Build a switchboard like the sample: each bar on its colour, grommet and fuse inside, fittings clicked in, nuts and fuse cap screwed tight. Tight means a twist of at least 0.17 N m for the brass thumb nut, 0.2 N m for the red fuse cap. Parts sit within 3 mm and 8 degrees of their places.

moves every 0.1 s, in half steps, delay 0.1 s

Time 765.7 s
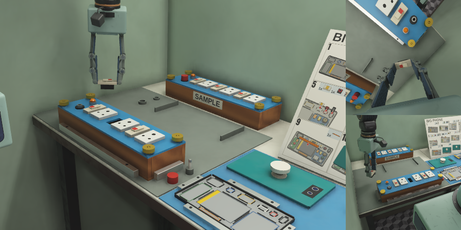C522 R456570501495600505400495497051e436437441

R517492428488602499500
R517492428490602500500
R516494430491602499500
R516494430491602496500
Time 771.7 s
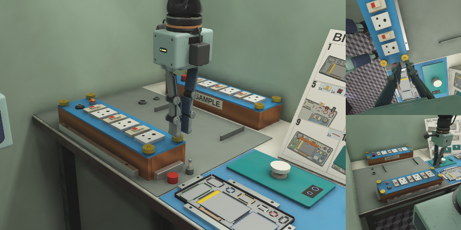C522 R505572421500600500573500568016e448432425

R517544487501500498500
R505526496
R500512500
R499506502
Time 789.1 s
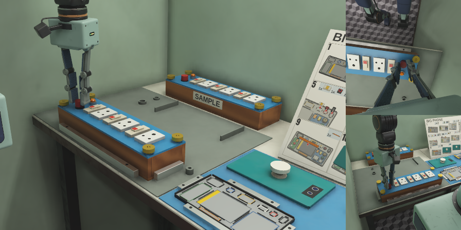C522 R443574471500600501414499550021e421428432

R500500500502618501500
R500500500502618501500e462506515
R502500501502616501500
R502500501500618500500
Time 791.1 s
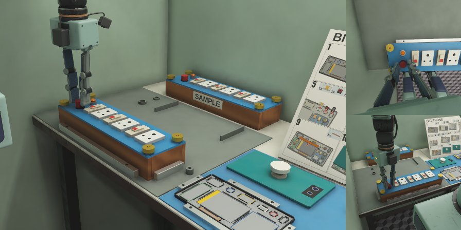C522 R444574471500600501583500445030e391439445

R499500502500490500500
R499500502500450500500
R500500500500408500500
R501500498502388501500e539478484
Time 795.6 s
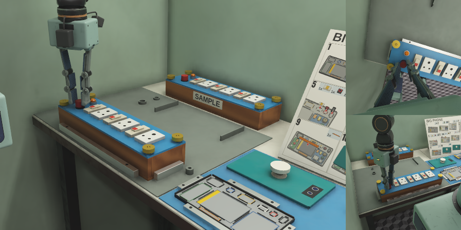C522 R443574471500600501595500469020e449431422

R500500500500610500500
R500500500500610500500
R500500500499610502500
R500500500499612502500
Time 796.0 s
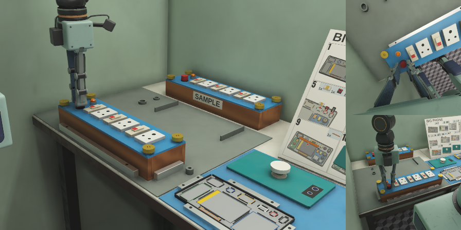C522 R443574471500600501542501409020e443430424

R500500500499612502500
R500500500499612502500
R500500500499612502500e462496515
R500500500499610502500
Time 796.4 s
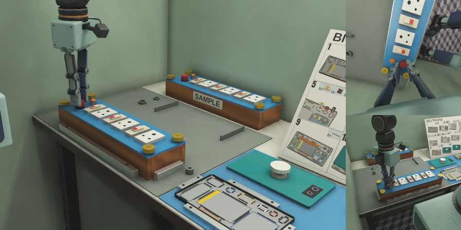C522 R443574472499600501460501408020e436428427

R500500500497612500500
R501500498499610502500
R500500497499610502500
R500500497499612502500
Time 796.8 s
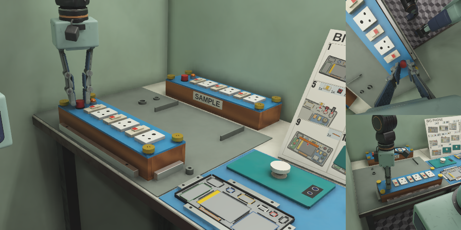C522 R443574472499600502405500467020e429428429

R498500499499612502500
R498500499499610502500
R498500499499610502500
R500500500499610502500
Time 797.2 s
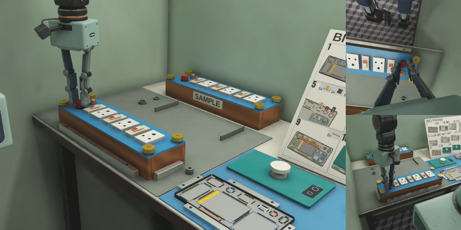C522 R444574472500600502413499549020e422428432

R500500500500612503500
R500500500500612503500
R500500500500610503500
R500500500499612502500e460508515
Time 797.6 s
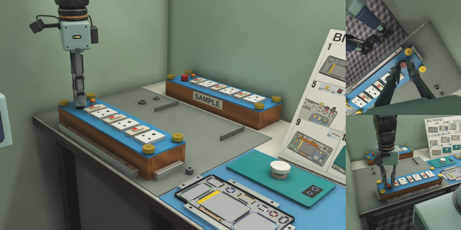C522 R444574471500600501478499598020e416429435

R500500500500610500500
R500500500500612500500
R500500500500612500500
R500500500500610500500
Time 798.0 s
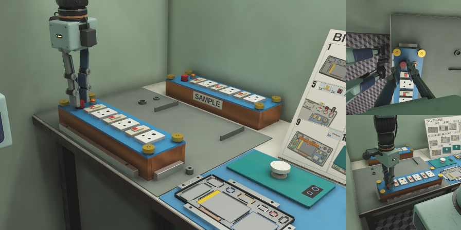C522 R444574471500600501558499582020e407431438

R500500500500612500500
R502500501500612500500
R502500501500612500500
R502500501500604500500e456522517
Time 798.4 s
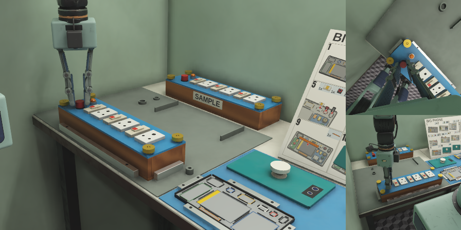C522 R444574471500600501599500512021e399434442

R502500501500566500500
hold
hold
hold
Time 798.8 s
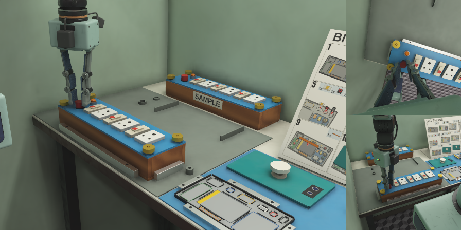C522 R444575472500600501597500474021e394437444

R500498500500534500500
R502498501500558500500
R500498500498544499500
hold
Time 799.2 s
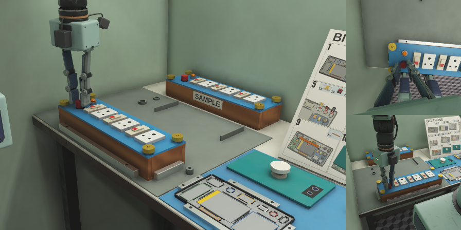C522 R444575472500600501587501451021e392439445

R500498497
hold
hold
R500498497500532500500
R501498498500556500500
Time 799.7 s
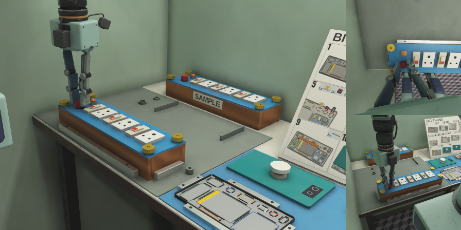C522 R444575472500600501584500446021e391439445

R501498498499542502500
hold
R501498498500506500500
hold
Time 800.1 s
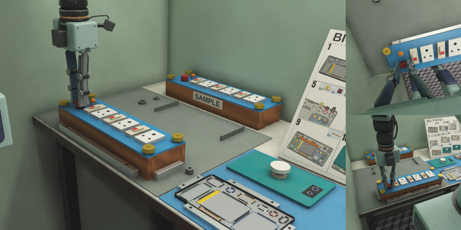C522 R444575472499600501569501428020e389441446

hold
R500498500498502499510
R500498500498502499506
R500498500500500500500
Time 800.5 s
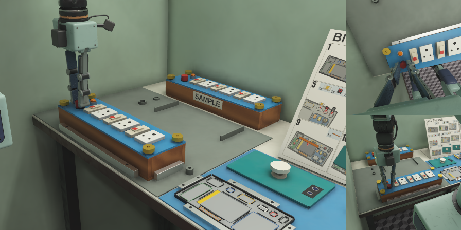C522 R444575472500600500569500427026e388441447

hold
R500500500500476500500
R500500500501432498500
R500500500501400498500
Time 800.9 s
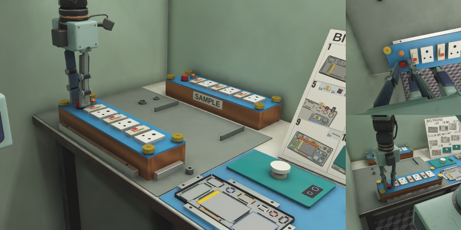C522 R444574472500600500578500438026e389441446

R500500500500390500500
R500500500500388500500e538478485
R500498500501388498500
R500498500501390498500
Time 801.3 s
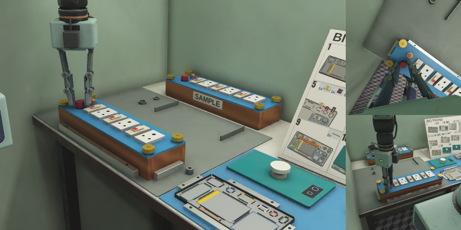C522 R444575472501600501599499515027e397436443

R500500500500390500500
R500500500500390500500
R500500500502388501500
R500500500502390501500
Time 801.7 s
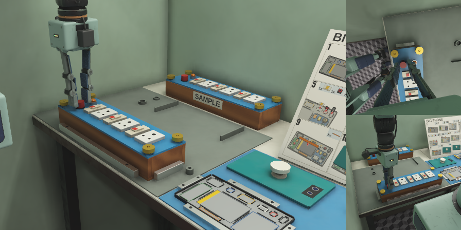C522 R444574472501600501556499583026e406432439

R500500500501390498500
R500500500501416498486
R500500500500460500500
hold
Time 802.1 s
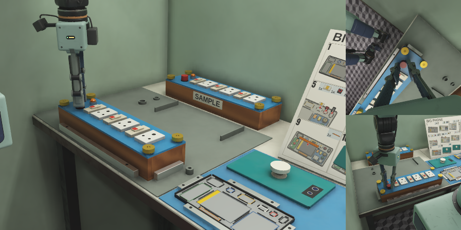C522 R444575472500600502490498599021e413429436

hold
R500500500500500500500
hold
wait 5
R500500500500530500500
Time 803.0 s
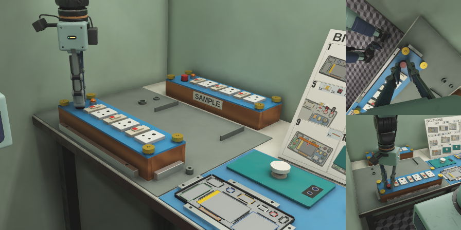C522 R444575472500600502489498599021e414429436

R500500500500554500500e476506510
R500500500500542500500
hold
R500498500500506500500
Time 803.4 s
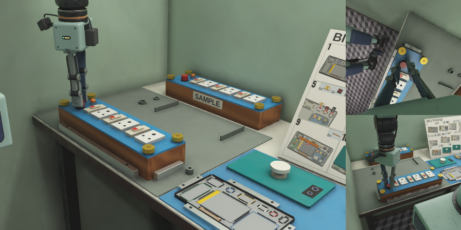C522 R444575472500600502514498599021e411430437

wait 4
R500496500
hold
hold
R500496500500502500510
R502496501500502500506
hold
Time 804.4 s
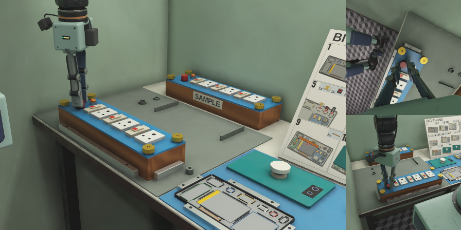C522 R444575472500600502515498599021e411430437

hold
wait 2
R498500499
R498498499
R502484501
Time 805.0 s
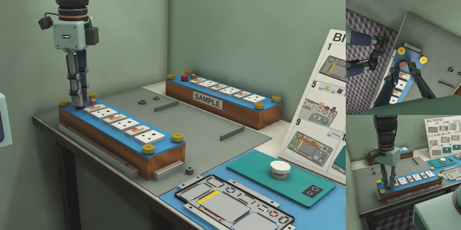C522 R444574472500600502515498599027e411430437

R508466503500494500500
R530446517500468500500
R555434530500442500533
R582432544500418500500
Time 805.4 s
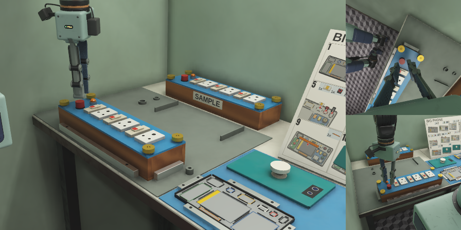C522 R446567473500600502505498600027e411427432

R597434550498402499500
R600440552498398499500
R593448549500404500500
R570470536500426500500
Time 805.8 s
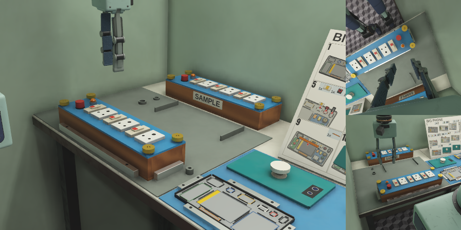C522 R466553483500600501441499581059e421427431

R549490525500450500500
R524506515501474498500
R508514506
R498512499
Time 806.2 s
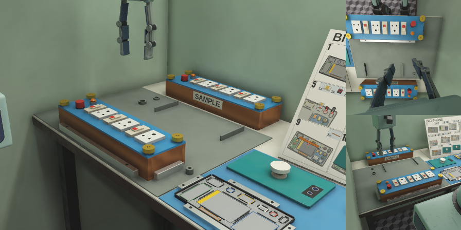C522 R477549489499600500414499551060e429431434

R498504499500500500500
hold
R500500500
hold
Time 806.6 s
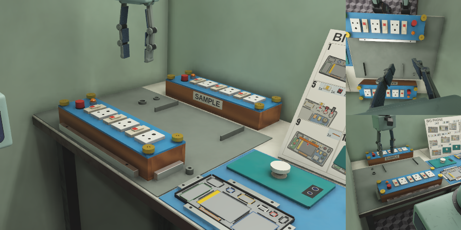C522 R477551489500600500413499550060e429431434

hold
R500502500
hold
hold
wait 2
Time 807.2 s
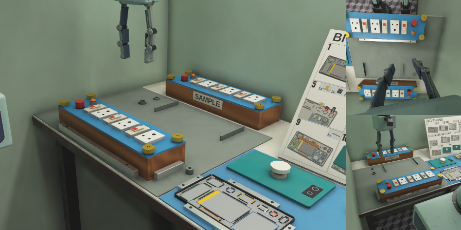C522 R477551489500600500414499550060e429431435

hold
hold
hold
hold
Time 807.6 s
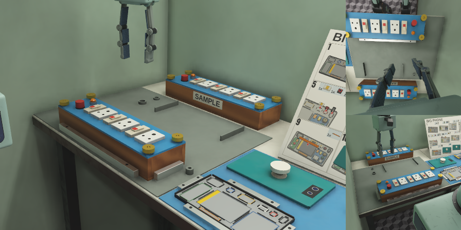C522 R477551489500600500414499550060e429431435

hold
hold
hold
hold
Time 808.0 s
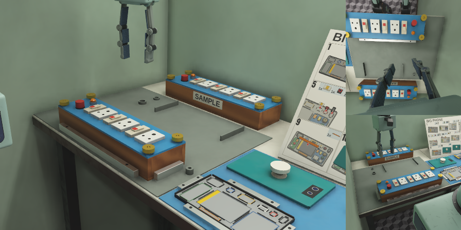C522 R477551489500600500414499550060e429431435

done
